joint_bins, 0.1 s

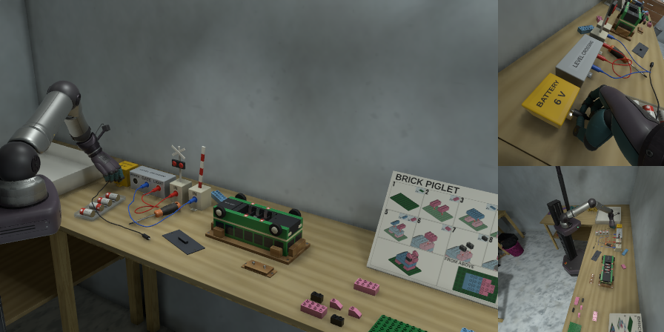R joints -59 74 15 55 -53 65 156, 415 538 30, 16 31 -94, 56 -81 -17, 1, tips 18 35 106, 18 57 108, 7 45 62, -10 43 56, -22 42 51. Torso joints 760. Base. Camera 28 -1599 943, 38 85 -37, 91 -41 0

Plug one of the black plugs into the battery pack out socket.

128 129 128 126 128 129 127 0 128 128 128 128 128 128 128 128 128 128 128 128 128 128 128 128 128 128 128
